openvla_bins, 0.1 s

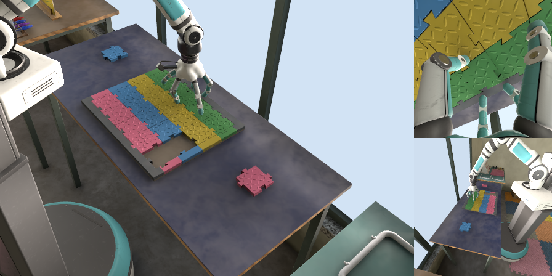R -63 -157 1446, -4 70 71, 76 -44 47, 89, tips 0 -53 147, 105 -34 135, 31 42 146, -31 42 146, -106 -34 135. Base. Camera 938, 3 -71 -70

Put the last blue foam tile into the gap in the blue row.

126 123 125 128 128 128 156 128 125 128 129 128 127 130 131 128 126 131 128 127 128 127 128 128 128
